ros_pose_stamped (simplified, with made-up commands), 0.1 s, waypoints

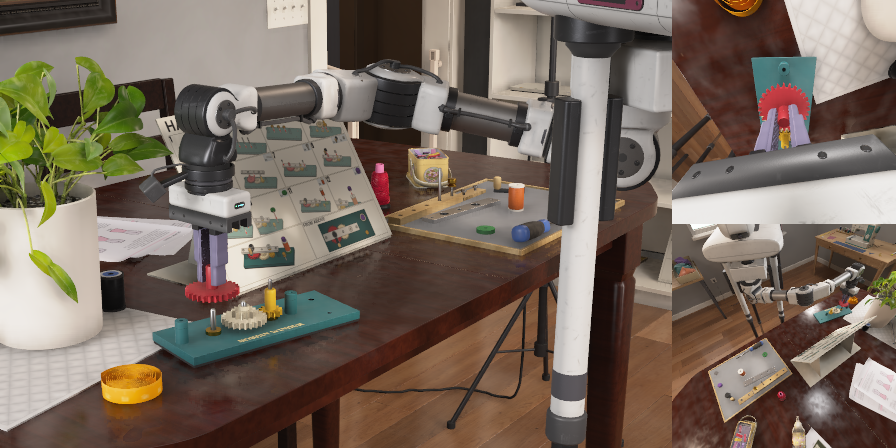R 265 635 105, 1 1 -100, 88 48 2, 15. Base. Camera -1139 999 583, 90 -35 -27, -37 -93 -1
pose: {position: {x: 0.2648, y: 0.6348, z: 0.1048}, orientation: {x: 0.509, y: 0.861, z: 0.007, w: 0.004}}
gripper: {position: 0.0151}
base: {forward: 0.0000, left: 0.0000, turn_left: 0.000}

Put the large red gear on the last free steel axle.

pose: {position: {x: 0.2654, y: 0.6346, z: 0.1014}, orientation: {x: 0.511, y: 0.860, z: 0.005, w: 0.004}}
gripper: {position: 0.0001}
base: {forward: -0.0007, left: 0.0001, turn_left: 0.000}
